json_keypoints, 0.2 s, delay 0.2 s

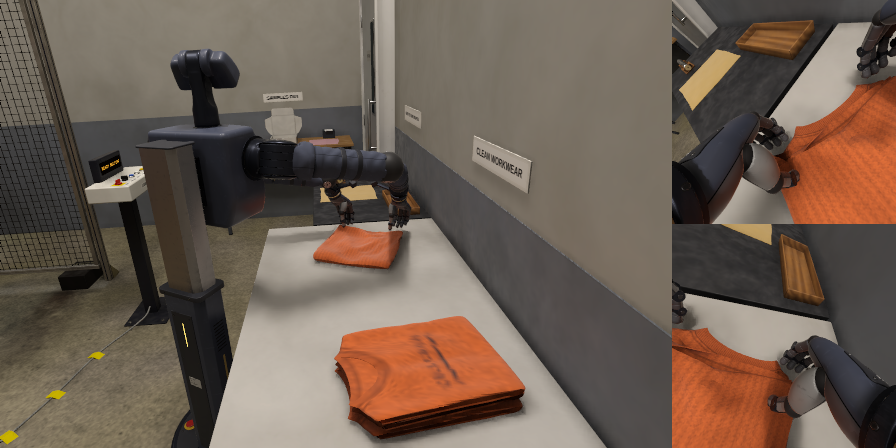R 648 -341 868, -16 15 -98, 99 5 -15, 50, tips 15 14 125, 21 79 125, 4 79 126, -12 80 121, -27 82 109. L 616 -148 867, -15 -15 -98, -99 -3 16, 48, tips 15 -15 124, 21 -78 125, 4 -78 126, -13 -79 122, -27 -80 110. Base. Camera -866 -899 1499, 82 45 -36, 46 -89 -5
{"right": {"points": [667.5, -359.6, 985.4, 613.5, -343.0, 873.8, 682.9, -339.5, 862.9], "thumb": [15.1, 13.8, 124.6], "index": [20.8, 79.2, 125.2], "middle": [4.1, 79.0, 125.5], "ring": [-12.3, 80.1, 121.3], "little": [-27.3, 81.8, 109.3]}, "left": {"points": [634.0, -129.8, 983.9, 582.2, -149.2, 872.2, 649.0, -147.4, 861.4], "thumb": [14.6, -15.3, 124.5], "index": [21.1, -78.1, 125.3], "middle": [3.8, -78.0, 125.7], "ring": [-12.7, -78.8, 121.7], "little": [-27.5, -80.4, 109.5]}, "base": [0.0, 0.0, 0.000]}

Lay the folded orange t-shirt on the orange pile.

{"right": {"points": [668.3, -359.0, 973.0, 614.1, -342.4, 861.6, 683.5, -339.1, 850.5], "thumb": [15.2, 13.9, 124.6], "index": [20.8, 79.3, 125.2], "middle": [4.2, 79.2, 125.5], "ring": [-12.2, 80.2, 121.2], "little": [-28.0, 82.0, 109.0]}, "left": {"points": [635.2, -129.7, 973.2, 583.7, -149.1, 861.4, 650.5, -147.3, 850.8], "thumb": [14.7, -15.7, 124.4], "index": [21.1, -77.5, 125.3], "middle": [3.9, -78.3, 125.6], "ring": [-12.7, -79.0, 121.7], "little": [-27.4, -80.6, 109.5]}, "base": [0.0, 0.0, 0.001]}
